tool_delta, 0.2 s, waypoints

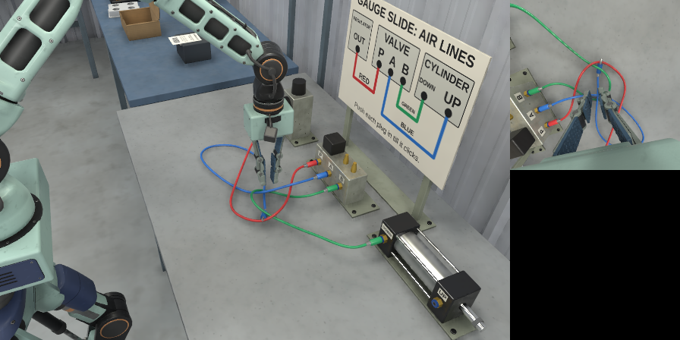R 28 658 774, 1 100 -3, -96 0 -29, 17. Base. Camera 760, 0 64 77, 100 0 0

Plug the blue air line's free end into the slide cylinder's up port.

R500506512499498517500
